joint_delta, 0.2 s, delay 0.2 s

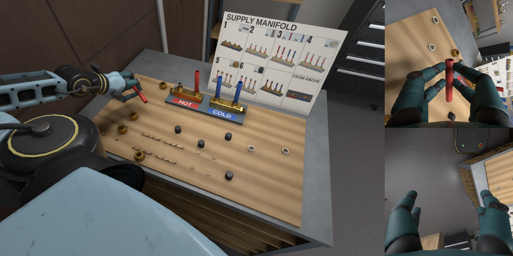R joints 149 54 -128 91 -59 102 120, 447 -320 360, 0 0 -100, 0 100 0, 112, tips 19 -66 131, 19 66 131, -19 66 131, -19 -66 131. L joints 79 133 -105 123 -100 17 -21, 336 565 113, 74 15 -65, 66 -30 69, 9, tips 18 14 130, 19 -12 131, -19 -12 131, -19 14 130. Torso joints 730. Base. Head 44 53. Camera 105 52 562, 44 42 -80, 69 -72 0

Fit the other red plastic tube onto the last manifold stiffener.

Rt500500500i500500500m500500500r500500500 L446463491494479317360491t500488496i500519491m500517492r500482492 B500500500
